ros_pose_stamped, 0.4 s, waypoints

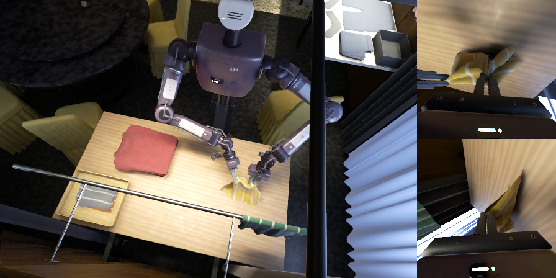R 462 161 977, 66 41 -63, -63 -15 -76, 3. L 453 256 952, 35 -21 -91, 3 98 -21, 8. Base. Camera 905 52 2265, -45 -6 -89, -21 98 4
right_pose: {position: {x: 0.4618, y: 0.1609, z: 0.9768}, orientation: {x: -0.741, y: 0.515, z: -0.170, w: 0.396}}
right_gripper: {position: 0.0027}
left_pose: {position: {x: 0.4532, y: 0.2560, z: 0.9524}, orientation: {x: -0.004, y: 0.978, z: -0.108, w: 0.176}}
left_gripper: {position: 0.0082}
base: {forward: 0.0000, left: 0.0000, turn_left: 0.000}

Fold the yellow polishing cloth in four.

right_pose: {position: {x: 0.4293, y: 0.1320, z: 0.9545}, orientation: {x: -0.733, y: 0.535, z: -0.171, w: 0.383}}
right_gripper: {position: 0.0044}
left_pose: {position: {x: 0.4229, y: 0.2271, z: 0.9302}, orientation: {x: 0.000, y: 0.981, z: -0.104, w: 0.166}}
left_gripper: {position: 0.0044}
